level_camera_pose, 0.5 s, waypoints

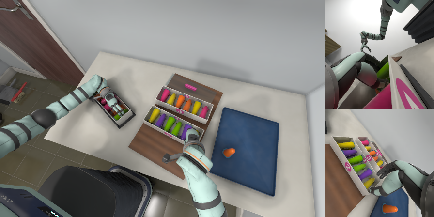R 73 589 131, 0 100 0, 24 0 97, 38, tips 13 14 105, 18 65 106, 3 65 105. L -261 714 307, 38 77 -51, -58 63 51, 34, tips 10 -14 104, 18 -60 105, 3 -61 105. Base. Camera 760, -4 91 42, 100 5 0
R518647283500600500524500597038t500500500i500500500m500500500 L435679327538577449442563551034t500500500i500500500m500500500 B500500500

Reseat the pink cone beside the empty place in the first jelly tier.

L433674329538577449442563551033
